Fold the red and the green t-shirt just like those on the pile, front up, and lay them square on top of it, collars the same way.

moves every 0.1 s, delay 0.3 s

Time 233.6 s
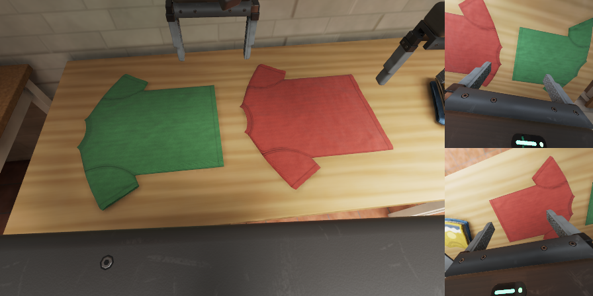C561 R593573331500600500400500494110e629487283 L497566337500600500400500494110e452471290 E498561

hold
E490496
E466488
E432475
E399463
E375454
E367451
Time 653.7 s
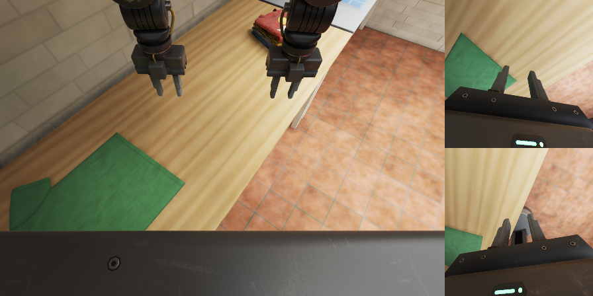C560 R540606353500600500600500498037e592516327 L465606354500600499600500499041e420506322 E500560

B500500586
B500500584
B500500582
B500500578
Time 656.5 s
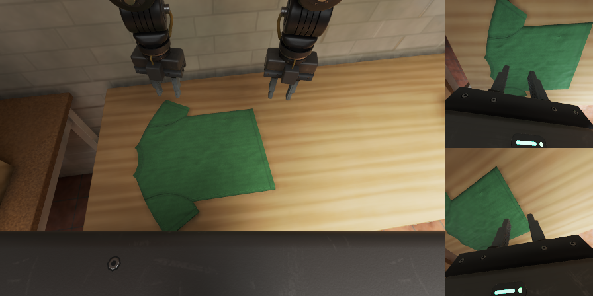C560 R539609355500600501599501484037e591519329 L463609357499600500599501484041e419510324 E500560

R493515508500520501500 L488515510501520501500
R492515509500520501500 L488515511501520500500e493515504
R493515508501520501500 L488515511501520500500e493516504
R494515508501520501500 L489515510501520501500e493516504
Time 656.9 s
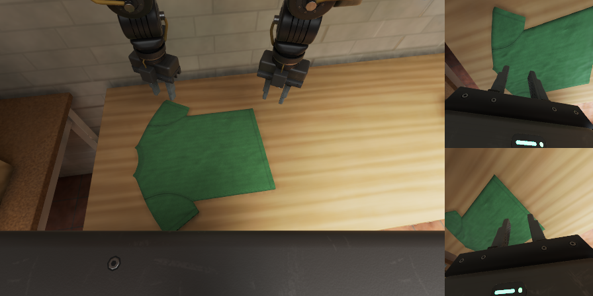C560 R536615358499600502591502458037e588525331 L458615361498600501591502458041e417515325 E500560

R494514508501520501500 L490515510501520501500e494517504
R494515509501520501500 L491515511501520501500e496514503
R494515509501520500500 L490515511501520501500e498513503
R494515509501520500500 L491515511501520501500e497514503
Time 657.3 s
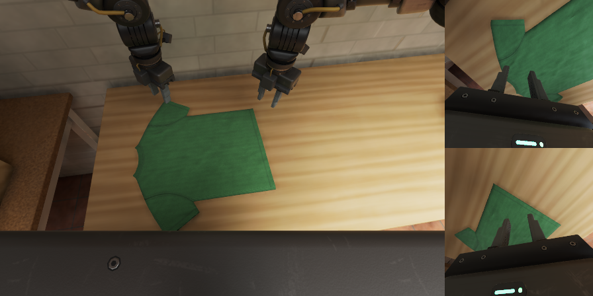C560 R534621362498600503576503435037e586531333 L454621365498600503576503435041e414522327 E500560

R495515508501520501500 L492515510501520501500e496516503
R495514509501520501500 L493515510501520501500
R496515509501520501500 L494515511501521501500e500514503
R496514509501520501500 L496514511501520500500e499516503
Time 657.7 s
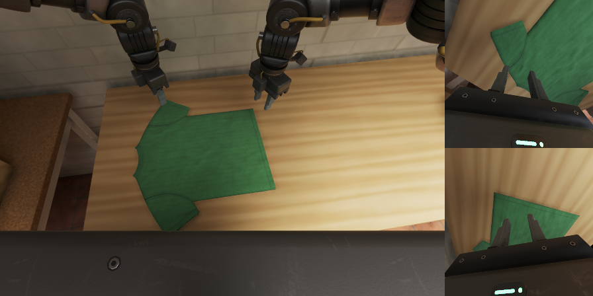C560 R531627365498600505555505416037e582536334 L450627369498600505555505417041e413528328 E500560

R497515508501520501500 L496514511501520500500e500515503
R497514509501517501500 L496514511501517501500e502515503
R497515508500513500500 L497515511500514501500e503517503
R497515509500508500500 L498515510499508500500
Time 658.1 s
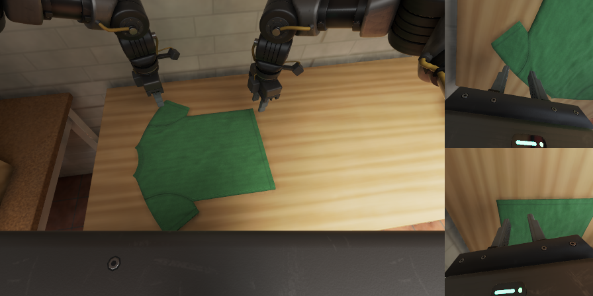C560 R530633369498600506529506405037e579542335 L448633373499600506530506405041e412533329 E500560

R497515509499503500500 L498514511
R498514509499500500500 L498515510499500500500
R498514508 L498514510499500500500
R498515508499500500500 L499515510499500500500
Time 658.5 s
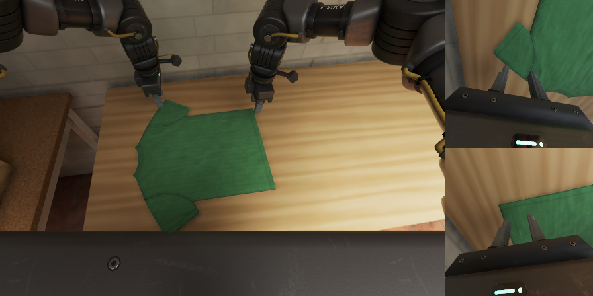C560 R528639372499600506516506402037e575547336 L446639378499600505517506402041e415539331 E500560

R498514509498500500500 L498514511499500500500
R498514509 L499514511499500499500e510519502
R497514508499500499500 L499514510499500499497e511521503
R498514509499500499500 L498514509498500500500e515520502
